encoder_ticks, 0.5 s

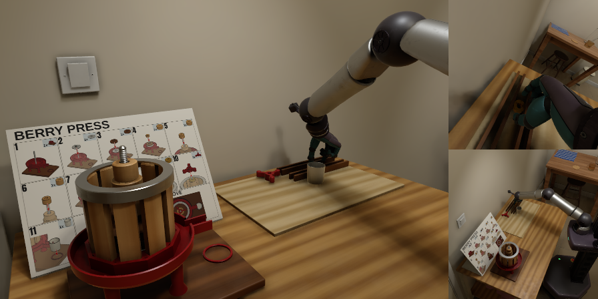R joints 30 76 -3 45 -44 45 112, 643 -460 42, 26 -8 -96, -31 -95 0, 29, tips 15 17 124, 15 77 126, 6 44 75, -10 40 66, -22 40 60. Torso joints 697. Base. Camera 187 526 402, 64 -71 -29, -75 -66 -3
2387,2910,2010,2562,1545,2558,3318,29,15,17,124,15,77,126,6,44,75,-10,40,66,-22,40,60,697,0,0,2048

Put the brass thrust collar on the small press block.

2381,2935,1998,2550,1543,2551,3339,29,15,17,124,15,77,126,6,44,75,-10,41,66,-21,40,60,697,0,0,2048
